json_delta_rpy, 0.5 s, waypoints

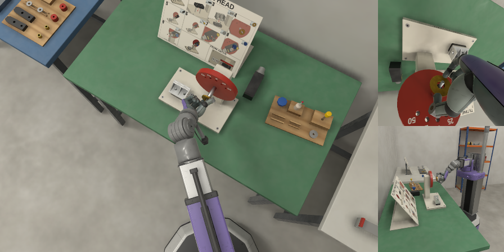R 733 143 217, 77 -61 -18, 19 50 -84, 18, tips 17 21 106, 17 75 105, 7 33 71, -8 29 65, -17 31 57. Base. Camera 345 159 1201, 27 4 -96, 11 -99 -1

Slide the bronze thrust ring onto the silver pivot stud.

{"arm": {"position": {"x": 13.1, "y": -5.7, "z": -0.2}, "grip": 0.03, "thumb": {"thumb_x": 0.0, "thumb_y": 4.5, "thumb_z": -1.1}, "index": {"index_x": 0.8, "index_y": -5.4, "index_z": -1.7}, "middle": {"middle_x": 0.0, "middle_y": -0.3, "middle_z": 0.3}, "ring": {"ring_x": -0.3, "ring_y": 0.2, "ring_z": -1.5}, "little": {"little_x": 0.7, "little_y": 0.1, "little_z": 1.0}}}
